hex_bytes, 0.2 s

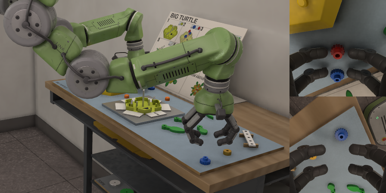R 182 465 1067, -1 99 15, -100 0 -8, 34, tips 18 -25 131, 18 25 131, -18 25 131, -18 -25 131. L 13 512 1644, 19 98 -1, 6 0 100, 29, tips 18 22 130, 18 -23 130, -18 -23 131, -18 23 131. Base. Camera 522, 2 31 95, 100 -5 0

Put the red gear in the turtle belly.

800800800800800800BBD8008008008008008008008008008008008007EB7F97C3800800800D828007C07FD8008707FE8008498058007B7805800800800
